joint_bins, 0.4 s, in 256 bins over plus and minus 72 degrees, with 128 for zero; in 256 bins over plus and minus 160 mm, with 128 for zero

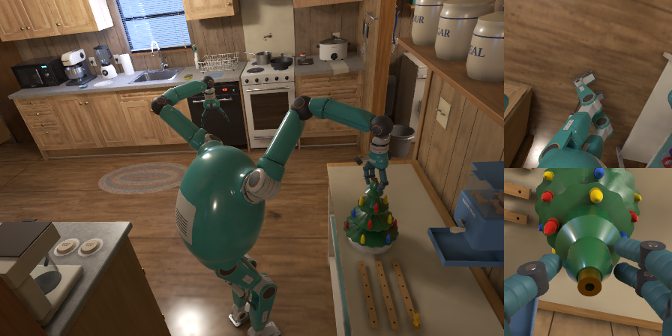R joints 154 20 111 98 48 84 35, 382 -477 279, 0 0 -100, 38 92 0, 42, tips 0 -30 145, 12 29 146, -12 29 147. L joints 75 146 -54 111 -52 93 -32, 237 525 269, 0 0 -100, 89 -46 0, 126, tips 0 75 145, 12 -74 147, -12 -74 147. Torso joints 435. Base. Camera -457 -1080 1000, 41 74 -53, 83 -55 -12

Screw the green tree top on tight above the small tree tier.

127 128 128 127 128 129 48 85 128 128 128 128 128 128 128 128 128 128 128 128 128 128 128 128 255 128 128 128 128 128 128 128 128 128 129 128 128 128
